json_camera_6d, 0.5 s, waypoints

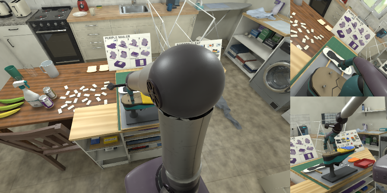R -76 -9 746, 0 65 76, -20 -74 64, 96, tips 15 -9 124, 24 102 125, 6 103 125, -10 40 66, -21 39 59. Base. Camera 796, 0 -65 -76
{"arm": {"position": [-0.076, -0.009, 0.746], "rotation": [-0.979, 0.153, -0.131, -0.202, -0.742, 0.639], "gripper": 0.096, "thumb": [0.015, -0.009, 0.124], "index": [0.024, 0.102, 0.125], "middle": [0.006, 0.103, 0.125], "ring": [-0.010, 0.040, 0.066], "little": [-0.021, 0.039, 0.059]}, "base": [0.000, 0.000, 0.000]}

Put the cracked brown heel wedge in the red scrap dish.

{"arm": {"position": [-0.077, 0.010, 0.767], "rotation": [-0.980, 0.152, -0.130, -0.200, -0.742, 0.640], "gripper": 0.096, "thumb": [0.015, -0.009, 0.124], "index": [0.024, 0.103, 0.125], "middle": [0.006, 0.103, 0.125], "ring": [-0.010, 0.040, 0.067], "little": [-0.021, 0.040, 0.059]}, "base": [0.000, 0.000, 0.000]}
